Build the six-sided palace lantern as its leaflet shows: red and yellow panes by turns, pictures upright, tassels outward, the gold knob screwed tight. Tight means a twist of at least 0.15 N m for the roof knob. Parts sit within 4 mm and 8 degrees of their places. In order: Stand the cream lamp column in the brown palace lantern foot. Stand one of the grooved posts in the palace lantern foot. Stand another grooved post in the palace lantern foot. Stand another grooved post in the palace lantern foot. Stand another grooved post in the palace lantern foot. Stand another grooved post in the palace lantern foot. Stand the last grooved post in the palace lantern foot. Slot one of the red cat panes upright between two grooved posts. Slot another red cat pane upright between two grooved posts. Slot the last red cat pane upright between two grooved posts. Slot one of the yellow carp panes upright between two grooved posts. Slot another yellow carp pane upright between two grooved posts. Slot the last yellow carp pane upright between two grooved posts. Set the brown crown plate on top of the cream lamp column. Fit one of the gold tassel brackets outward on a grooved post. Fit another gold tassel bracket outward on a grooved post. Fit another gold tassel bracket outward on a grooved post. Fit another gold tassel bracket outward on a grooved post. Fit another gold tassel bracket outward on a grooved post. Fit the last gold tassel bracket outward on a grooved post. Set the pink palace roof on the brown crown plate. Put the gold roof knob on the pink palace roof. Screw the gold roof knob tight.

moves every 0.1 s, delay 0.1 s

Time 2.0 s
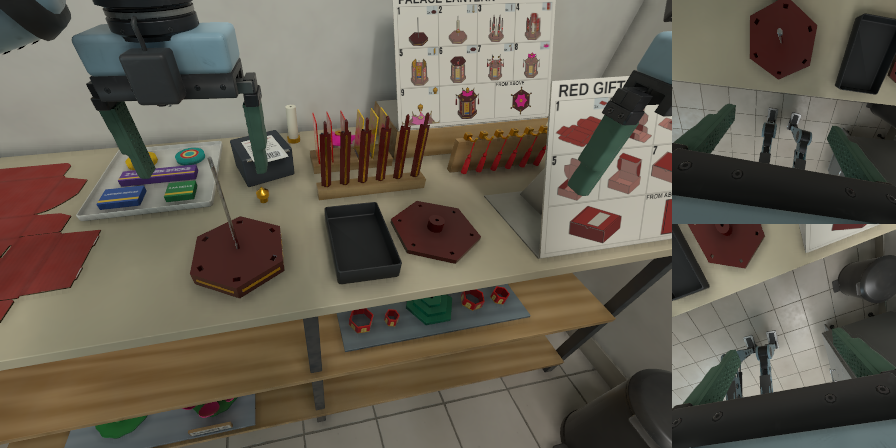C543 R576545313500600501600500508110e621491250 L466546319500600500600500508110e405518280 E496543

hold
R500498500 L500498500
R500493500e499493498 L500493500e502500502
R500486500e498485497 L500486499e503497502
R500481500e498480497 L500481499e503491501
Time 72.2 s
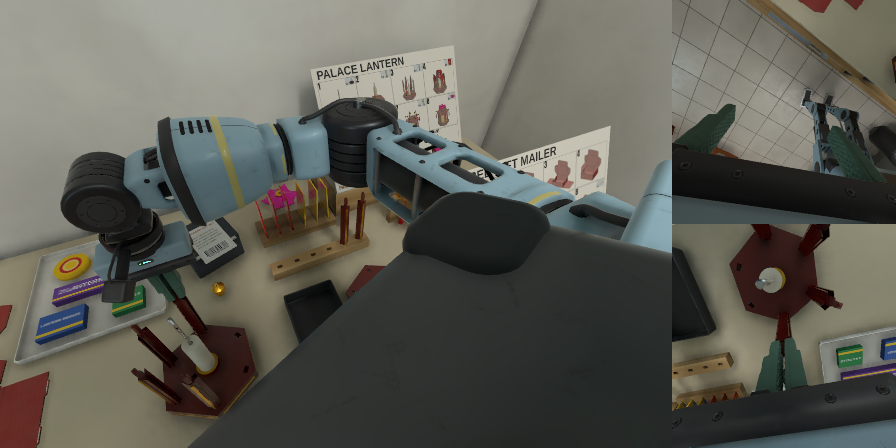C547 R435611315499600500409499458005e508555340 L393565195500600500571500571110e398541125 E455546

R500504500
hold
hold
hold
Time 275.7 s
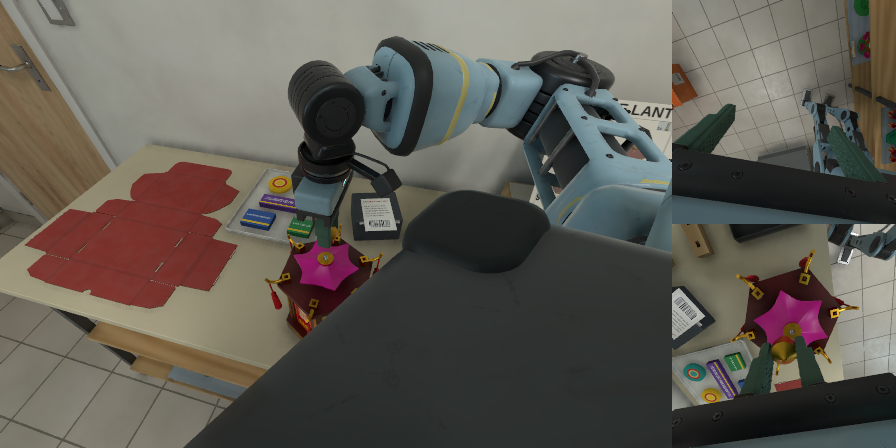C547 R496592330499600500472500404026e572545349 L392565196500600500571500571110e398541125 E455546

R498511496
R500508499499500500500
hold
hold
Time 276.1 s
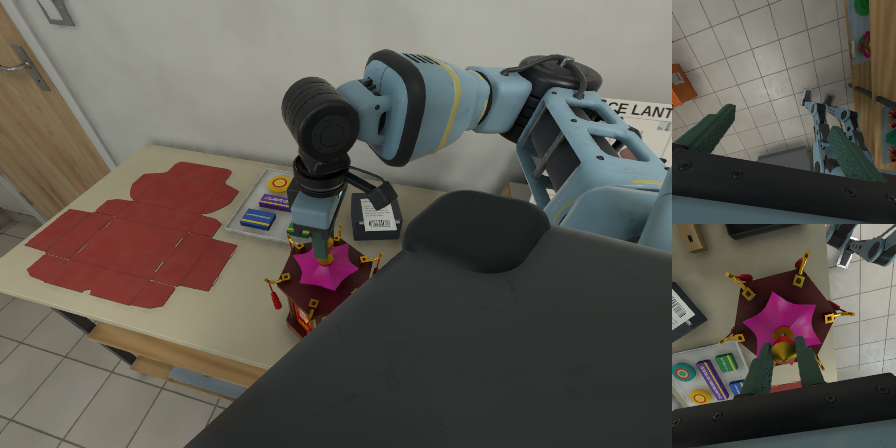C547 R495595328499600500475500403026e570546350 L393565195500600500571500571110e398541125 E455546

hold
R500502501
R500505501
R500506500
R500505500
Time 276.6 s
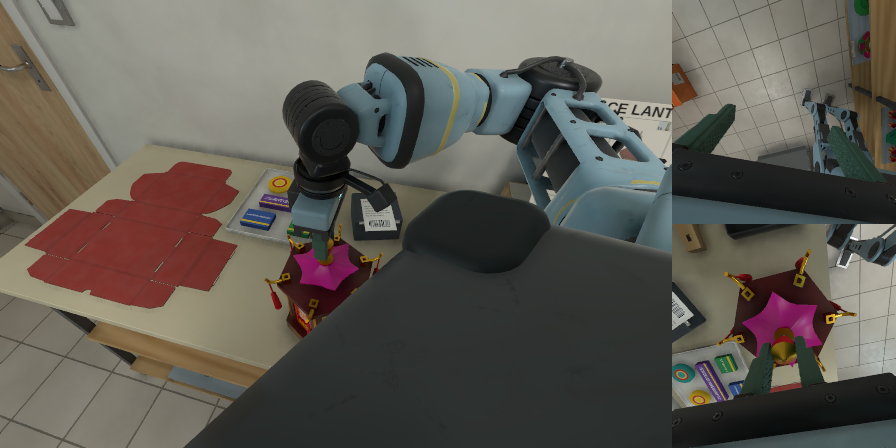C547 R495597328499600500475499403026e570546350 L393565195500600500571500571110e398541125 E455546

R500505500
R500506501
R500506500
R499505500
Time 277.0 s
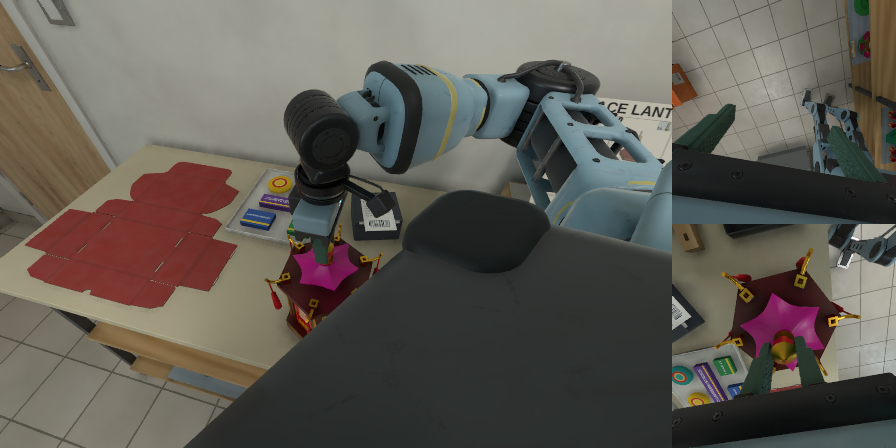C547 R495599328499600500475499403026e570548350 L392565196500600500571500571110e398541125 E455546

R499500500
hold
hold
hold
hold
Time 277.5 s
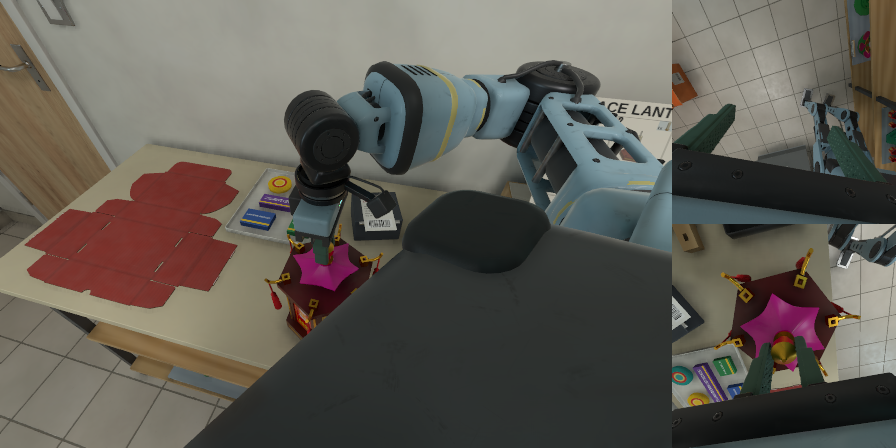C547 R495599328499600500475499403026e570547350 L392565195500600500571500571110e398541125 E455546

hold
R499500500500522500500
R499500500500544500500
R499501500500552500500
R499501500500553500500
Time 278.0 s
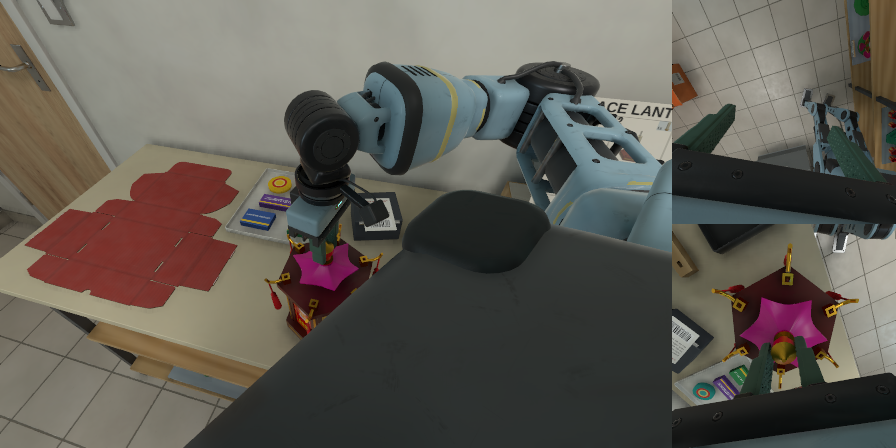C547 R495599328499600500445499416026e570548350 L392565195500600500571500571110e398541125 E455546

R499501500500554500500e500498500
R499501500500553500500
R499501500500553500500
R499501500500553500500
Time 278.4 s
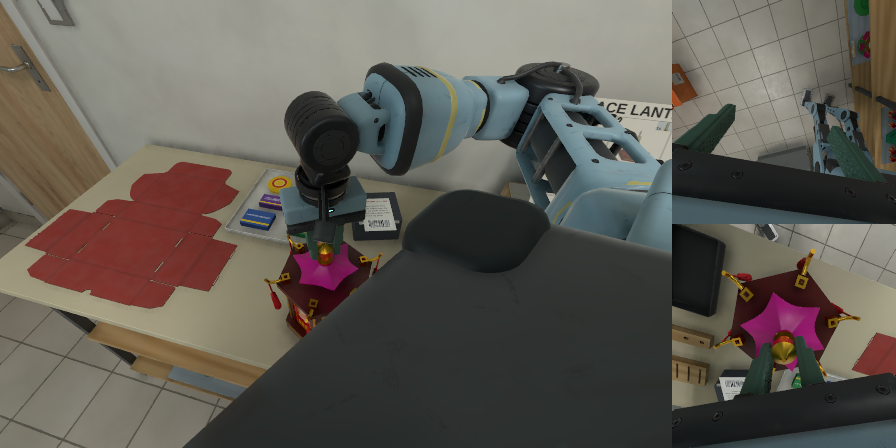C547 R495599328499600500402499481026e570548350 L392566196500600500571500571110e398541125 E455546

R499501500499553500500e498499500
R499501499499553500500
R498501499499553500500
R498501499499553500500
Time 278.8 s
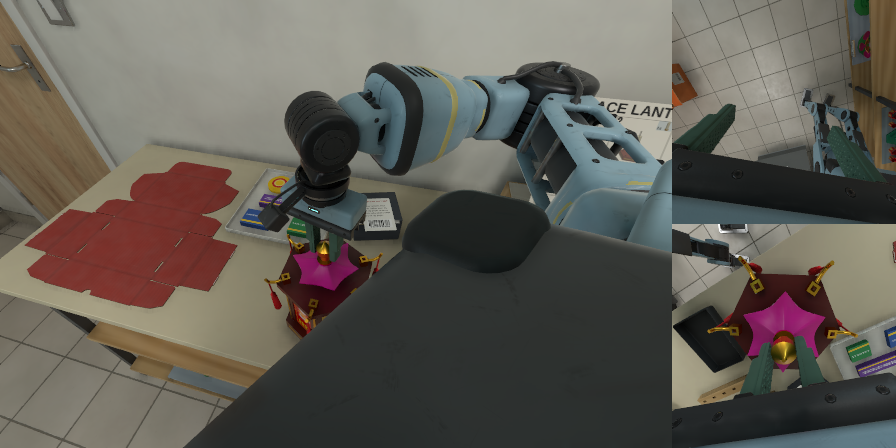C547 R496599328499600501418499558026e570548350 L392565195500600500571500571110e398541125 E455546

R498501500499554500500e500499500
R498501500499554501500
R498501500499553501500
R498501500499553501500
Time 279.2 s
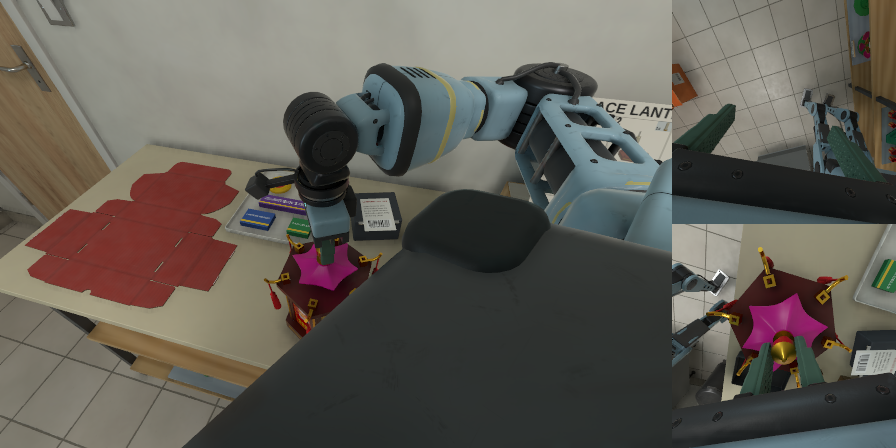C547 R495599328499600501485499599026e570548350 L392566196500600500571500571110e398541125 E455546

R498501500499553501500e499499500
R498501500499553501500
R498501500499553501500
R498501500499553501500
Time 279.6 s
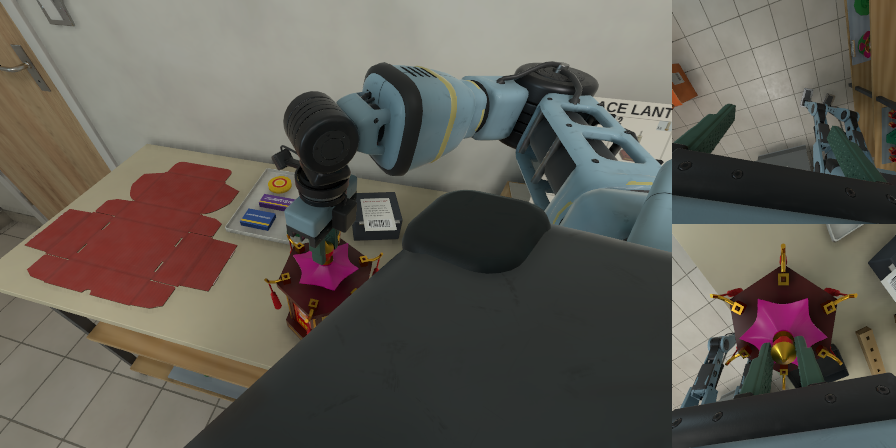C547 R496599328499600501561500579026e570548350 L393565195500600500571500571110e398541125 E455546

R498501500500553501500
R498501501500553501500e500498500
R498501501500553501500
R498501501500554501500
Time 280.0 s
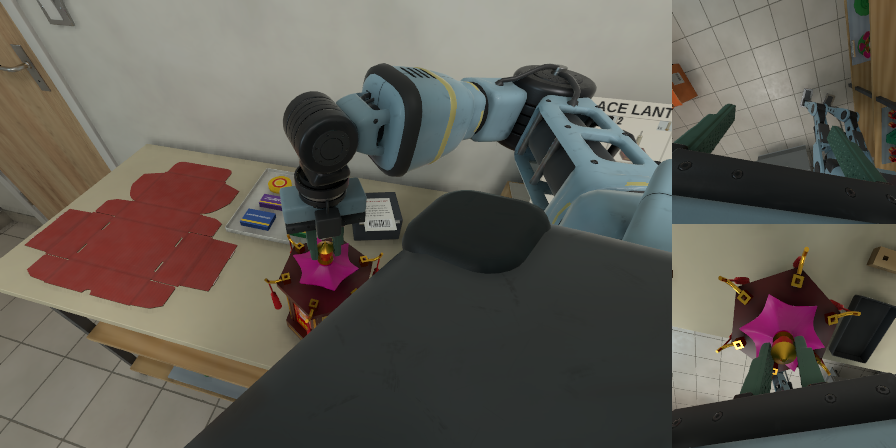C547 R496599328500600500599500512026e569548350 L393565195500600500571500571110e398541125 E455546

R498501501500554501500
R498501501500550501500
R498501501500531501500e501498500
hold
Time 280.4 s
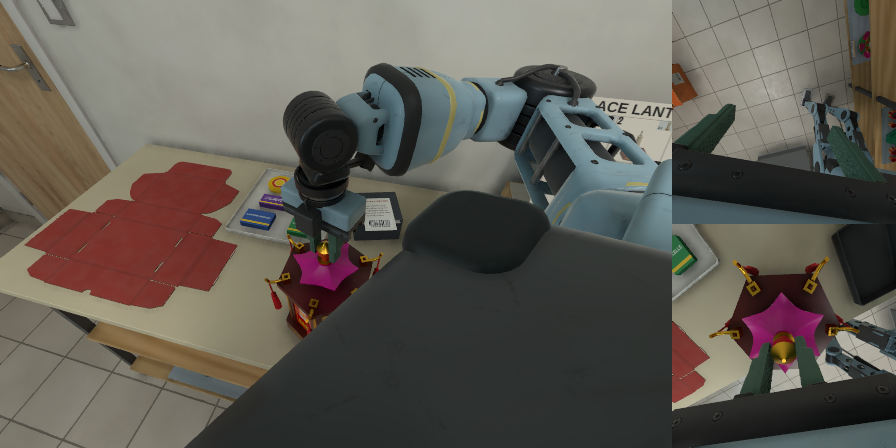C547 R496599328500600500578500438026e569549350 L393565195500600500571500571110e398541125 E455546

hold
hold
R499500500500500500500
hold
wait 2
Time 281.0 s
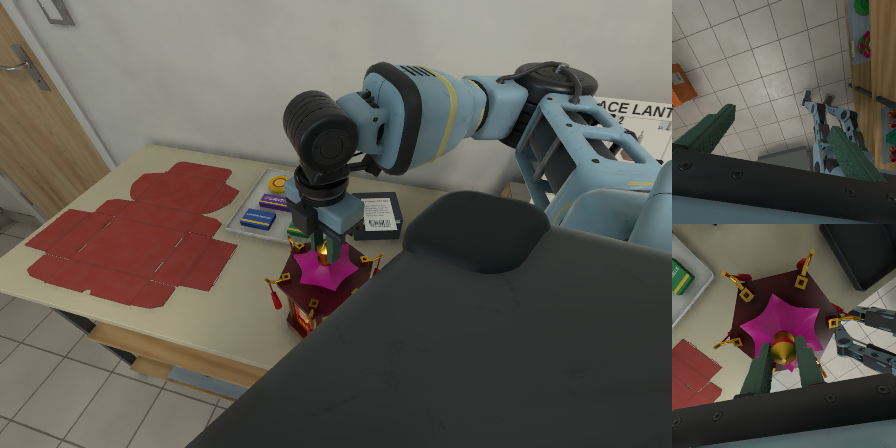C547 R496599328500600500572500431026e570548350 L393565195500600500571500571110e398541125 E455546

R500500500
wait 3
R500500500500500500514
R500500500500500500510
hold
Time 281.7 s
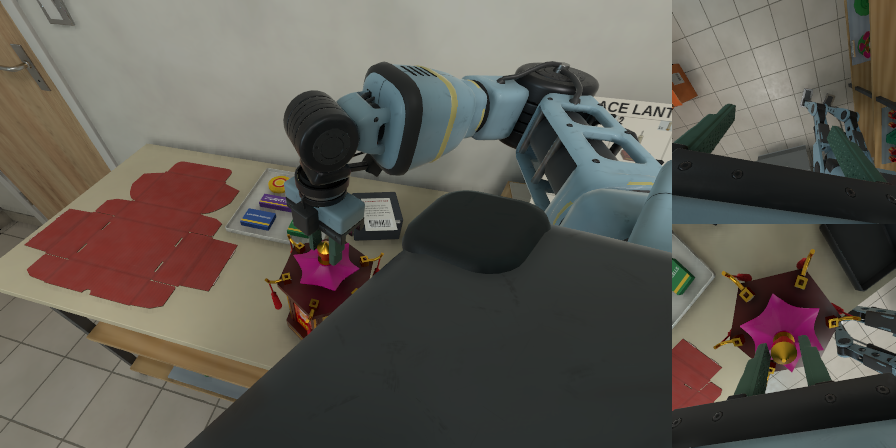C547 R496599328500600500572500431040e570548350 L393565195500600500571500571110e398541125 E455546

hold
R500500500500495500500
R499500500500475501500
R499500500500455501500
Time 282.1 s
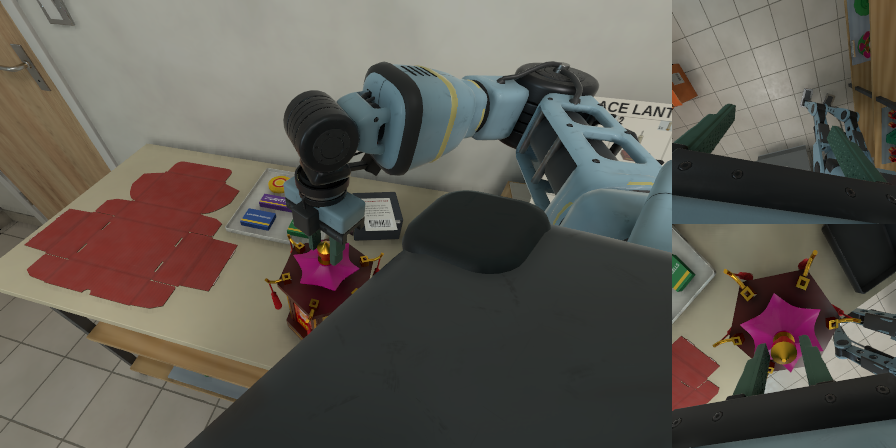C547 R496599328499600500578500437036e570548350 L393565195500600500571500571110e398541125 E455546

R500500501500447500500
R500500501501446500500e500498500
R500500500500445500500
R500500500500445500500
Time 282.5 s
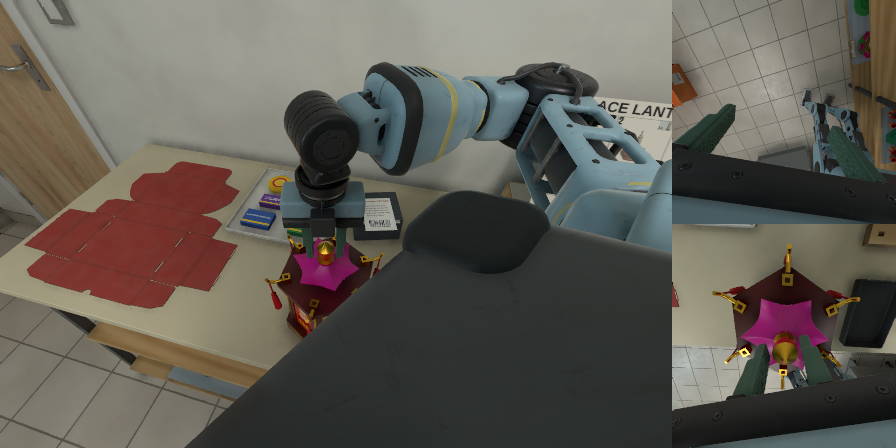C547 R495599328499600500597501523036e570548350 L393565195500600500571500571110e398541125 E455546

R500501500500445500500
R500500500500445500500e500498500
R500500500500445500500
R500500500501446500500
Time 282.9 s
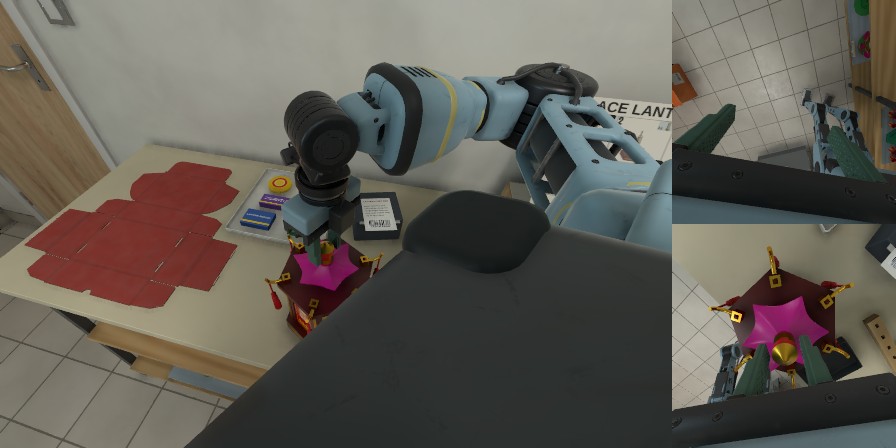C547 R495599328499600500557501582036e570548350 L393565195500600500571500571110e398541125 E455546

R500500500501446500500
R500500500500445500500e500498500
R500500500500445500500
R500500500500445500500
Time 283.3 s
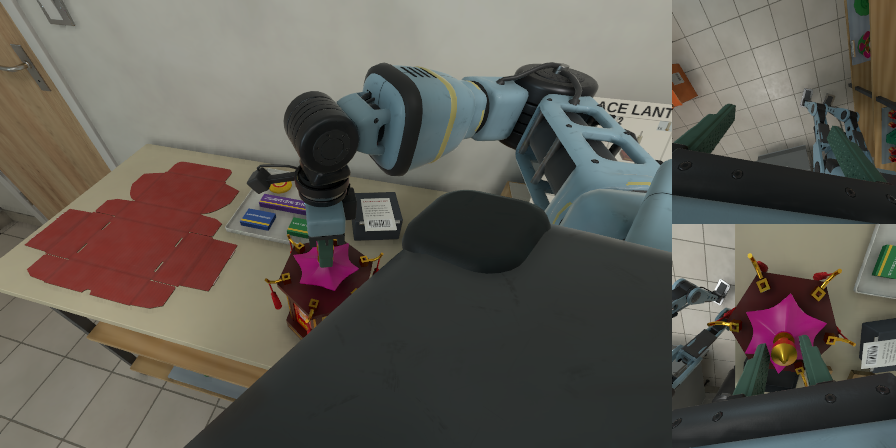C547 R495599328499600500478500597036e570548350 L393565195500600500571500571110e398541125 E455546

R500500500500445500500
R500500500500445500500
R500500500501446500500e501497501
R500500500501446500500
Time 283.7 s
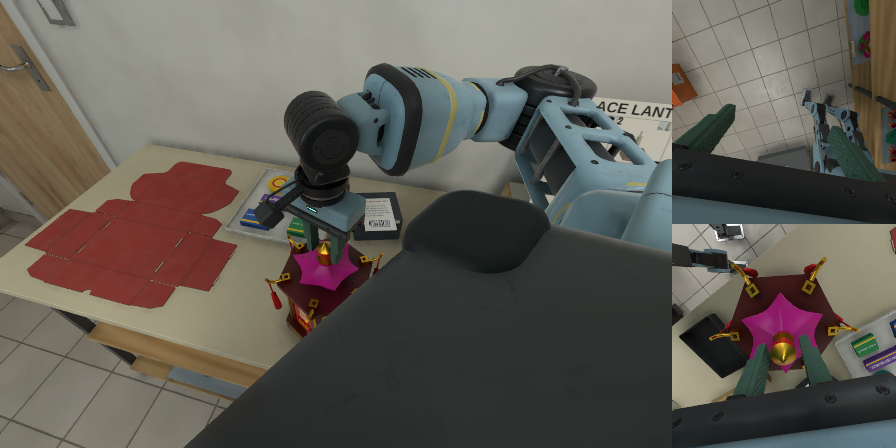C547 R495599328499600500413499549036e570549350 L393565195500600500571500571110e398541125 E455546

R500500500500445500500
R500500500500445500500
R500500500500445500500
R500500500500445500500e500497500
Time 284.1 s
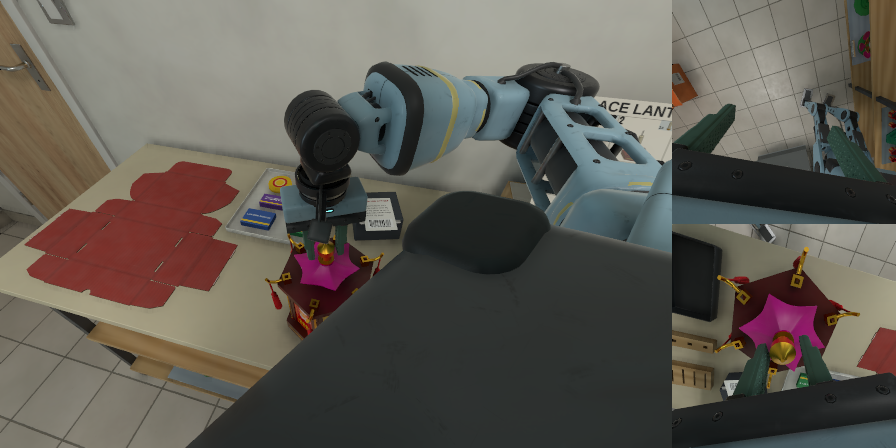C547 R496599328499600500405499468036e570548350 L393565195500600500571500571110e398541125 E455546

R500500500500445500500
R500500500500446500500
R500500500500446500500
R500500500500450501500
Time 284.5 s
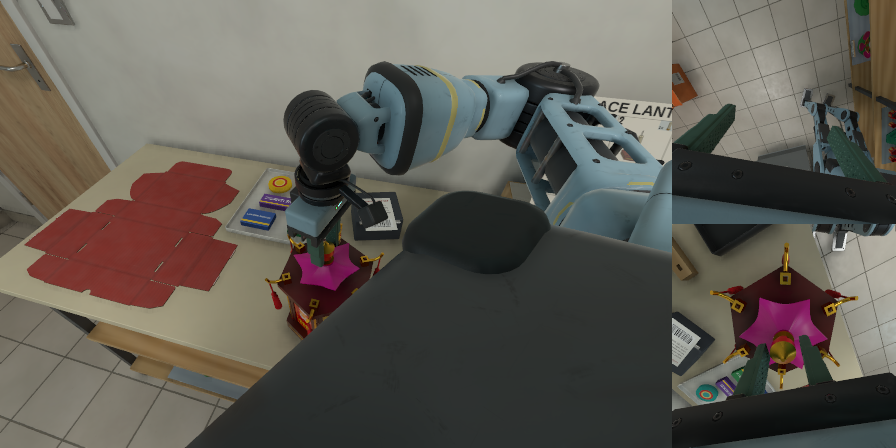C547 R495599328499600500460500408036e570548350 L393565195500600500571500571110e398541125 E455546

R500500500500470501500
Re501496500
hold
hold
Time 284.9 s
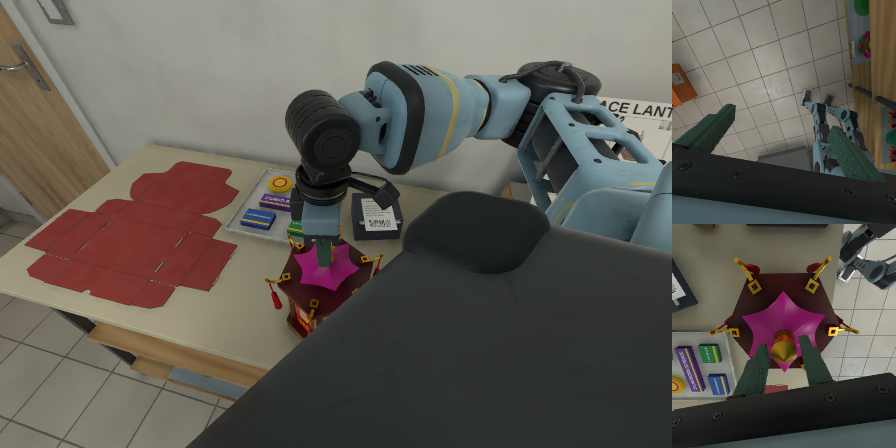C547 R496599328499600500496500400036e570548350 L393565195500600500571500571110e398541125 E455546

hold
R501500499500500500464
hold
R500500500
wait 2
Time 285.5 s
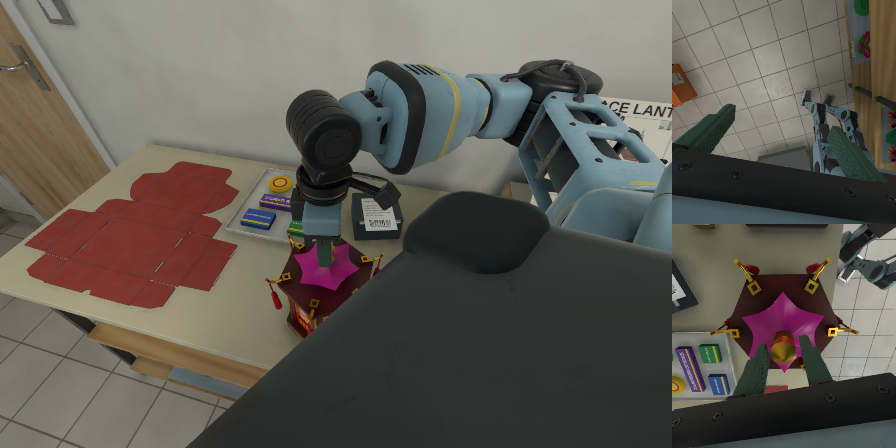C547 R496598328498600500496500400036e571547350 L393565195500600500571500571110e398541125 E455546

hold
hold
hold
R500500500500504500500
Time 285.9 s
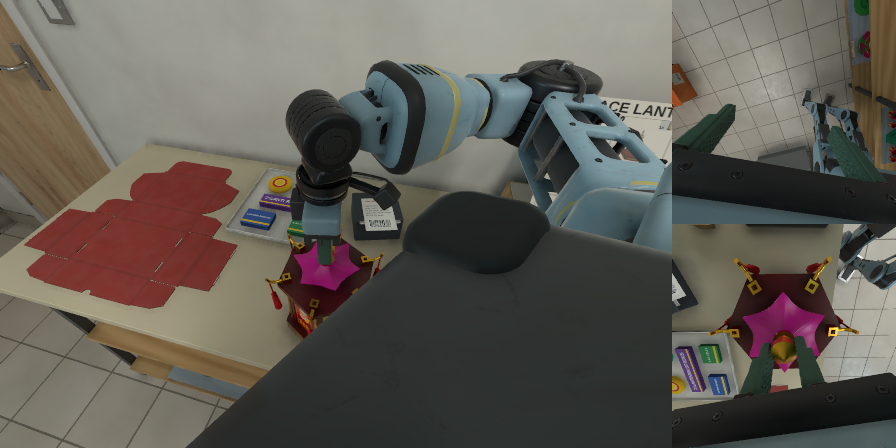C547 R496598328498600500496500400026e570547349 L393565195500600500571500571110e398541125 E455546

R500500500500523500500
R500500500500544500500
R500501499500553500500
R500501499500554500500
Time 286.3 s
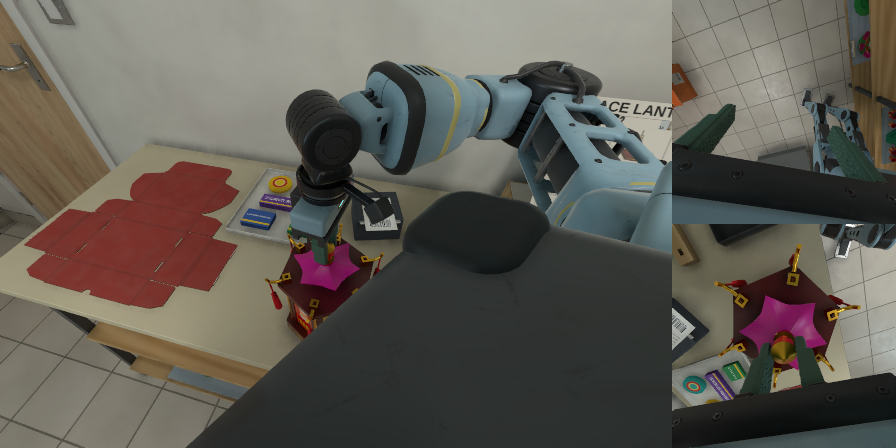C547 R496598328498600500453500412026e571548349 L393565195500600500571500571110e398541125 E455546

R500501499499555500500e500498500
R500501499499555500500
R500501499499555500500
R499501499499555500500
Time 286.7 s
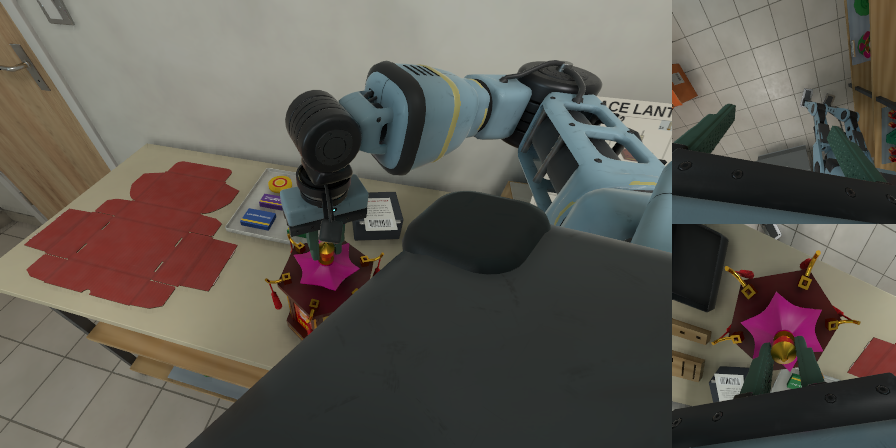C547 R496599328499600501403499476026e570547350 L393565195500600500571500571110e398541125 E455546

R499501499499554500500
R499501499499554501500e500498499
R499501499499555501500
R499501499499555501500
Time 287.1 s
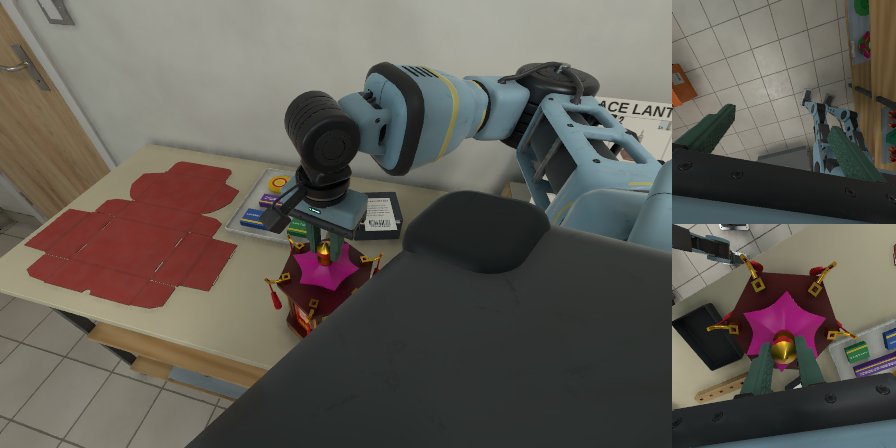C547 R496599328499600501417499556026e570548350 L393565195500600500571500571110e398541125 E455546

R499501499499555501500
R498501499499555501500e500499500
R498501499499555501500
R498501499499555501500
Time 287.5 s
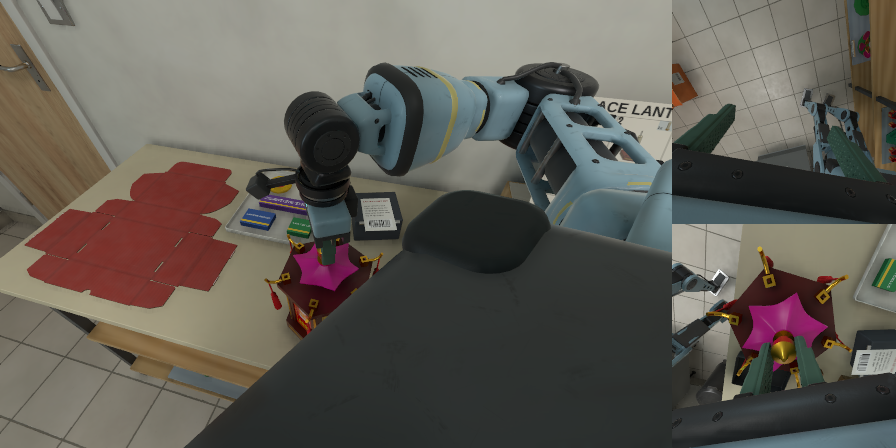C547 R496599328499600501486499599026e570548350 L393565195500600500571500571110e398541125 E455546

R498501500499555501500
R498501500500555501500e501499500
R498501500500555501500
R498501500499555501500
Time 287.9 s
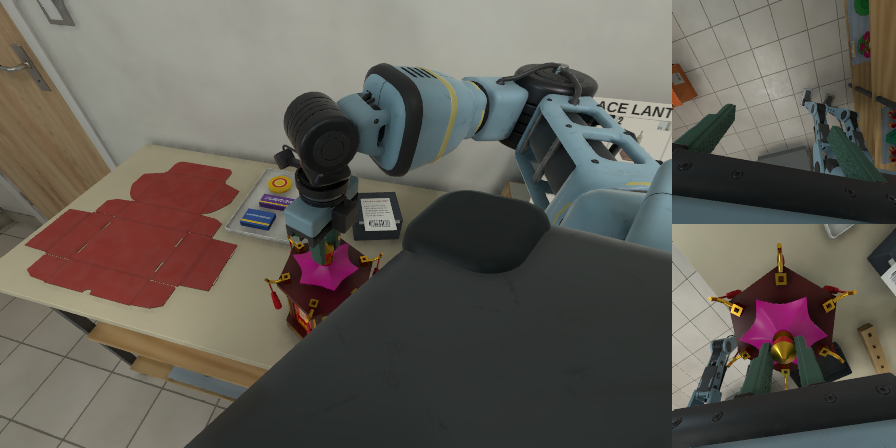C547 R496599328500600501564500577026e570548350 L393565195500600500571500571110e398541125 E455546

R499501500500555501500
R499501500500554501500e501499500
R499501500500554501500
R499501500500555501500
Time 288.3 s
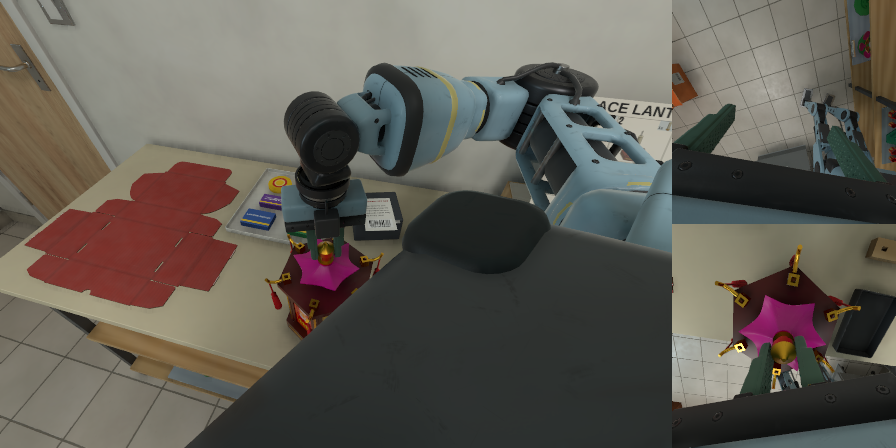C547 R496599328500600500600500504026e570548350 L393565195500600500571500571110e398541125 E455546

R499501500500555501500
R499501500500551501500e502498500
R499501500500532501500
hold
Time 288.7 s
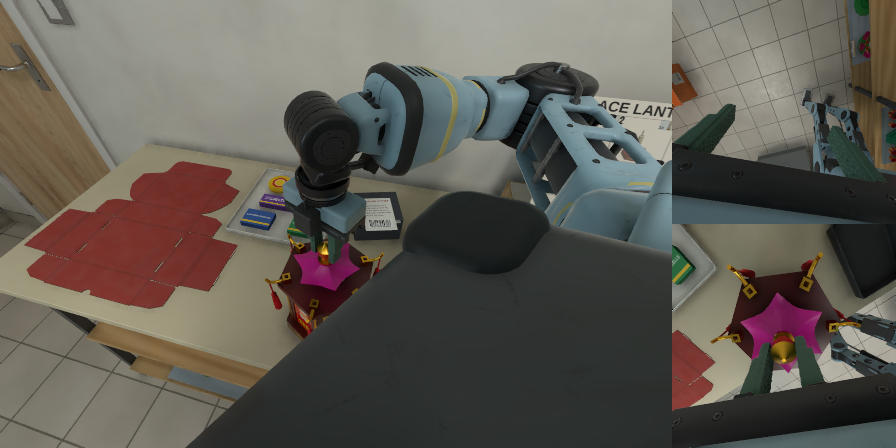C547 R496599327500600500575500434026e570548350 L393565195500600500571500571110e398541125 E455546

R500501500500502501500
hold
hold
R499501500500499501515
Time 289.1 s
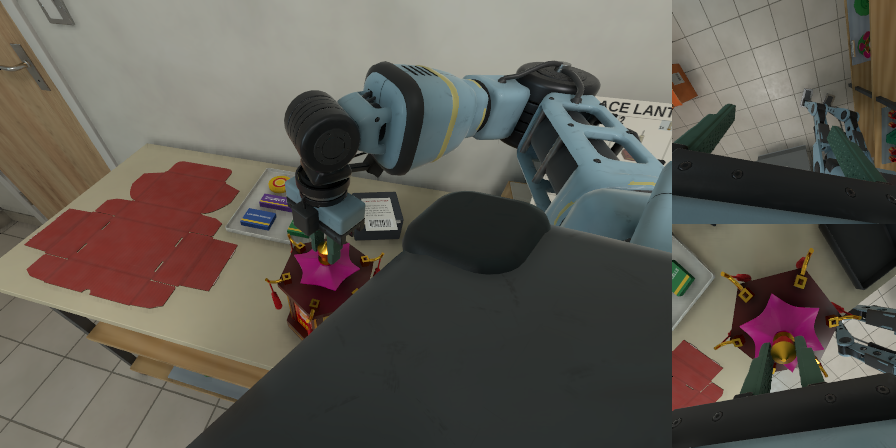C547 R496599327499600500571500430026e570548350 L393565195500600500571500571110e398541125 E455546

R499501500500499501510
hold
hold
R500499500500496500500
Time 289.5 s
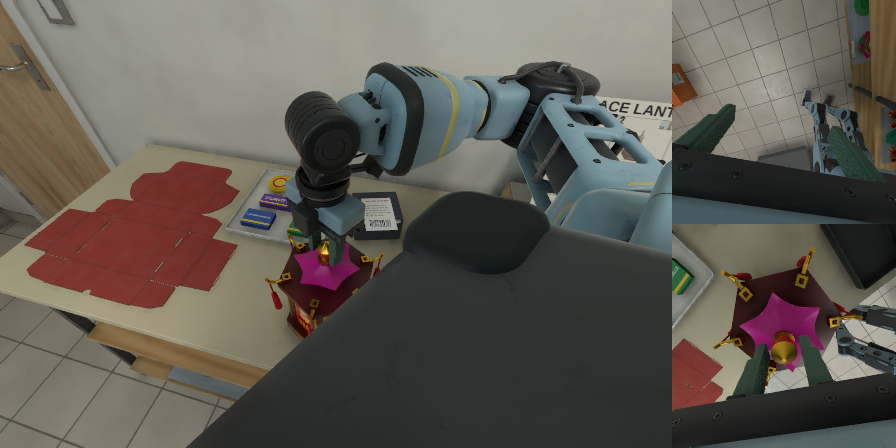C547 R496599327499600500572501430036e570548350 L393565195500600500571500571110e398541125 E455546

R500499500500477500500
R500499500501456500500
R501500500501447500500
R500500500500445500500
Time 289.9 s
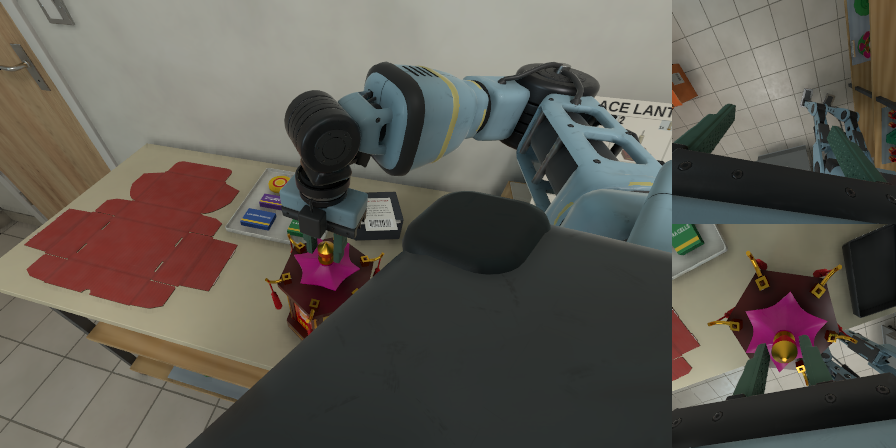C547 R496599327499600500595501469036e570548350 L393565195500600500571500571110e398541125 E455546

R500500501500445500500e501497500
R500500500500445500500
R500500500500445500500
R500500500500445500500
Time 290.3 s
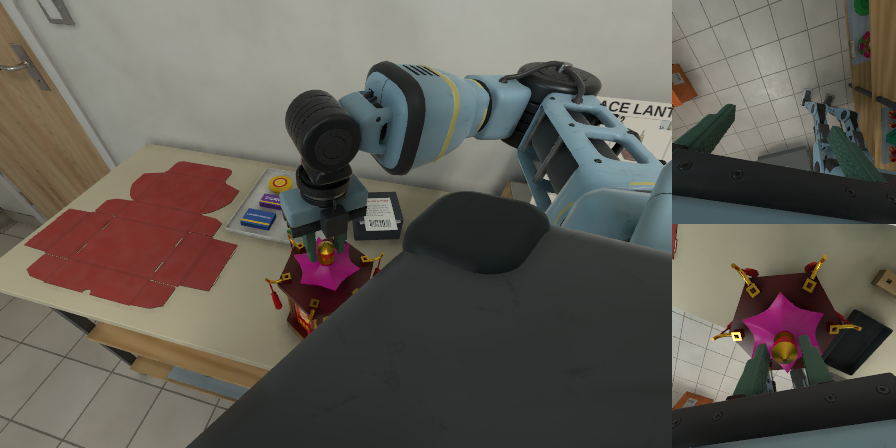C547 R496599327499600500587501550036e570548350 L393565195500600500571500571110e398541125 E455546

R500500500501445500500e500498500
R500500500501445500500
R500500500500445500500
R500501500500445500500
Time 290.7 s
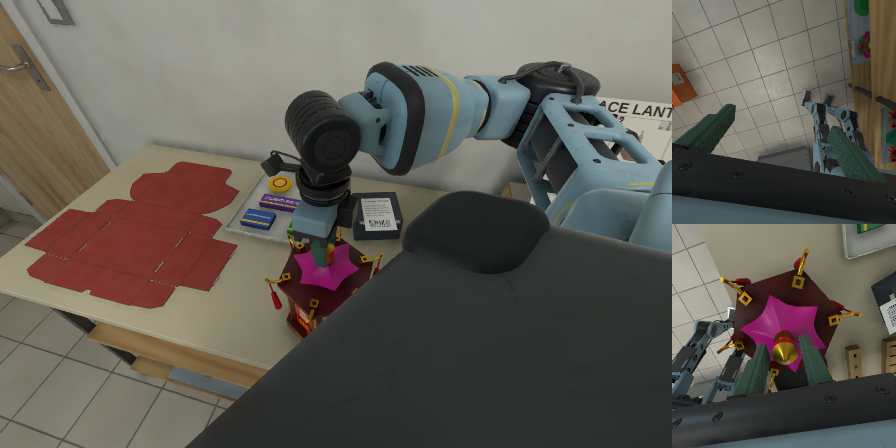C547 R496599328499600500521500598036e570548350 L393565195500600500571500571110e398541125 E455546

R500500500501445500500
R500500500501445500500e500497500
R500500500500445500500
R500500500500446500500
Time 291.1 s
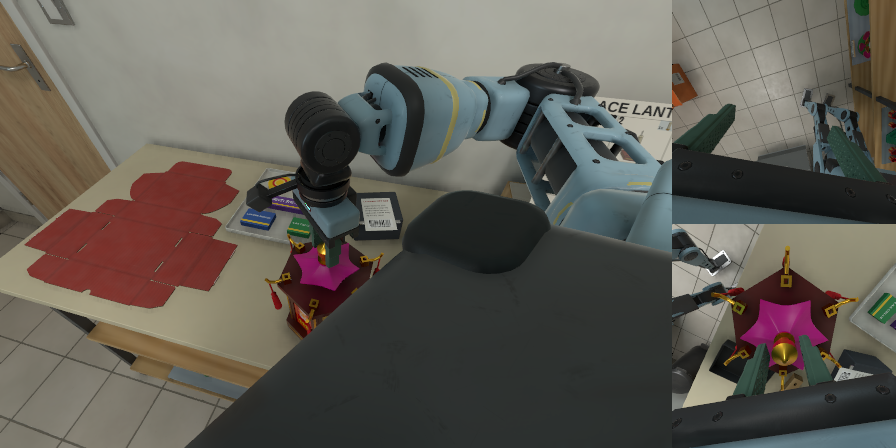C547 R495599328499600500441499581036e570548350 L393565195500600500571500571110e398541125 E455546

R500500500500446500500
R500500500501445500500
R500500500501445500500e499497500
R500500500500445500500
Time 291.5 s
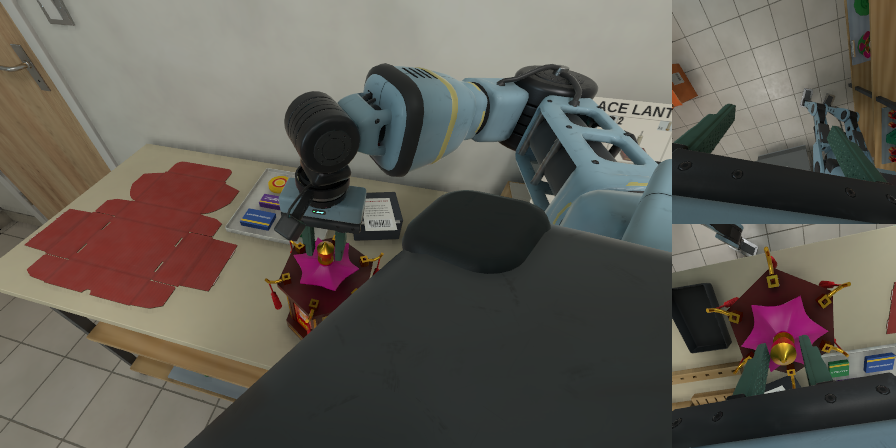C547 R495599328499600500401499510036e570549350 L393565195500600500571500571110e398541125 E455546

R500500501500445500500
R500500500500445500500
R500500500500445500500
R500500500500445500500e502497501
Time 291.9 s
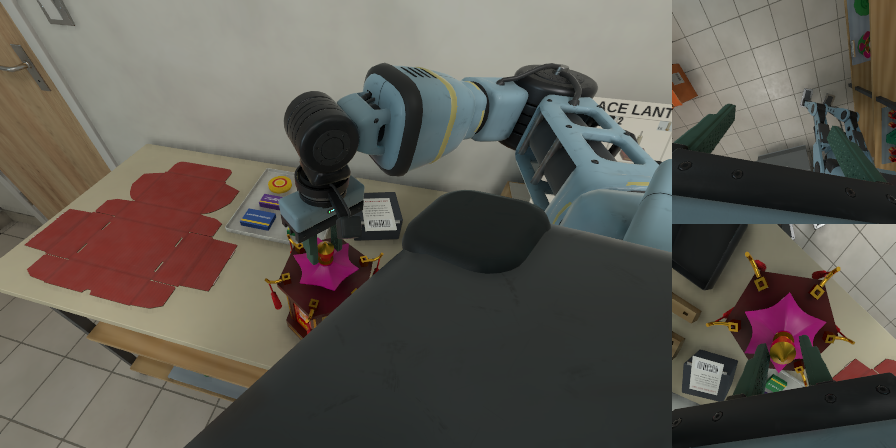C547 R495599328499600500426499433036e570548350 L393565195500600500571500571110e398541125 E455546

R500500500501445501500
R500500500501449500500
R500500500500469500500
R500500500500489500500
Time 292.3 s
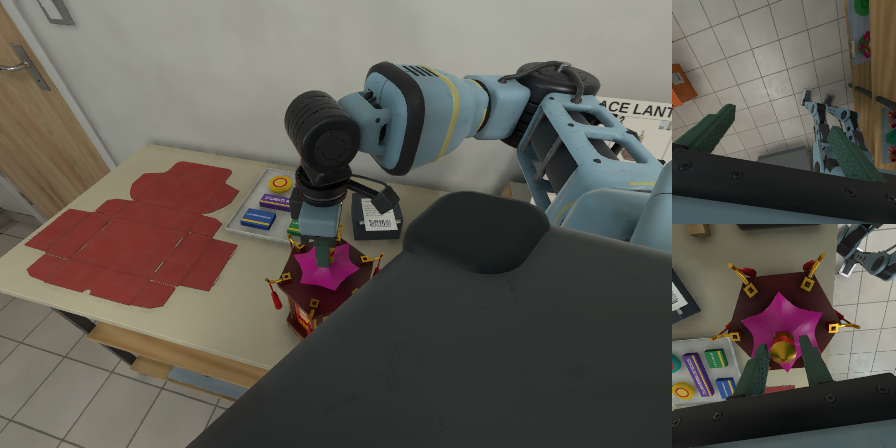C547 R496599328499600501494500400036e570548350 L393565195500600500571500571110e398541125 E455546

hold
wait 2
R500500500500500500464
hold
hold
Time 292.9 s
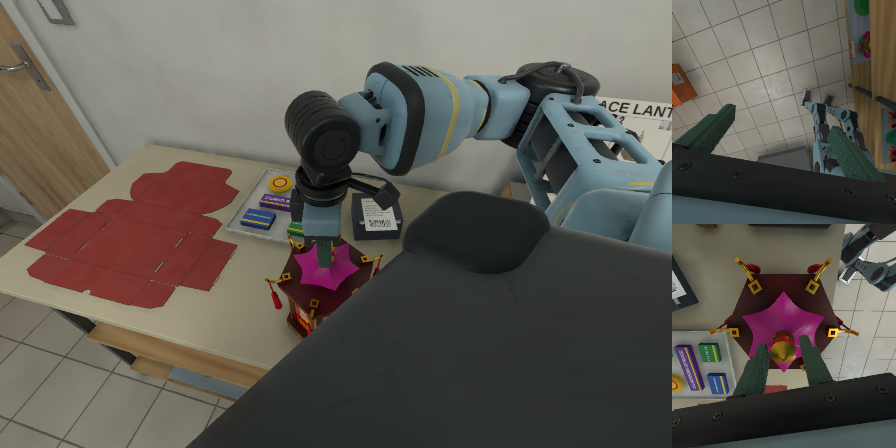C547 R496599328499600501498501400035e570548350 L393565195500600500571500571110e398541125 E455546

hold
R500500500499504500500
R500501500499522500500
R500501500500541500500
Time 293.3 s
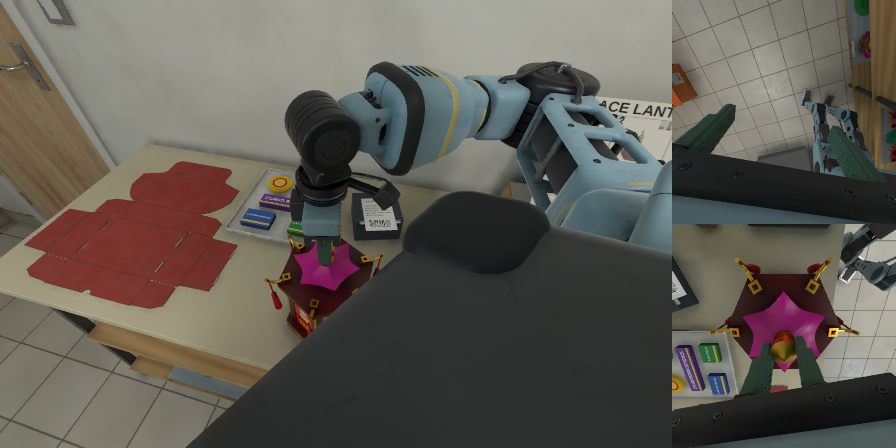C547 R496599328499600500496500400026e570548350 L393565195500600500571500571110e398541125 E455546

R500501500499549500500e501498500
R500501500499551500500
R500501499499551500500
R500501499499551500500
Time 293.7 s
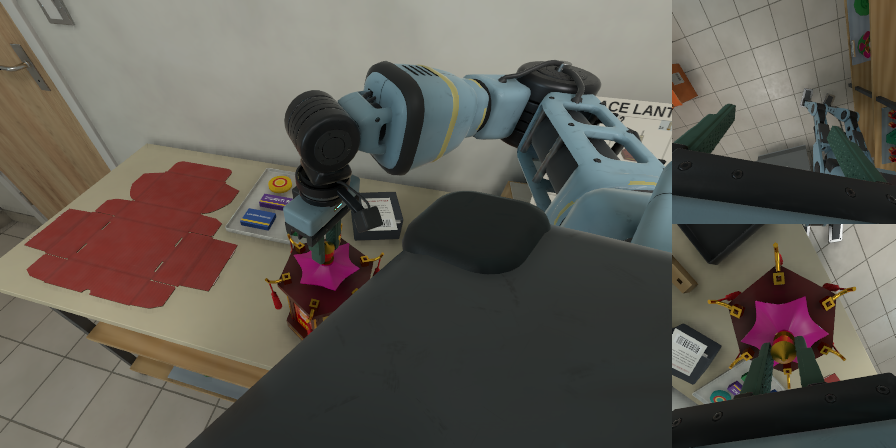C547 R496599328499600501433500426026e570547350 L393565195500600500571500571110e398541125 E455546

R500501499499551500500
R500501499499551501500e501498499
R500501499499551501500
R499501499499551501500
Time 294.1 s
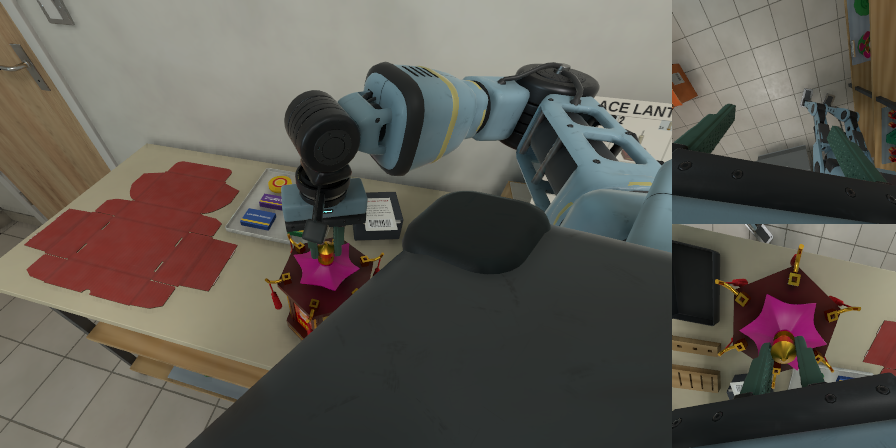C547 R496599328499600501400499494026e570548350 L393565195500600500571500571110e398541125 E455546

R499501499499551501500
R499501499499551501500
R499501499500551501500e501499500
R499501499500551501500
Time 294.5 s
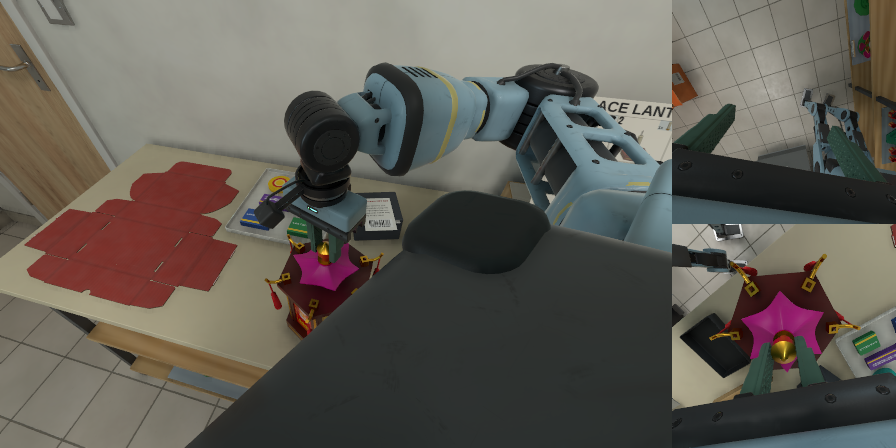C547 R496599328500600500432499573026e570548350 L393565195500600500571500571110e398541125 E455546

R499501499500551501500
R498501500500551501500
R498501500500551501500e501499500
R498501500500551501500
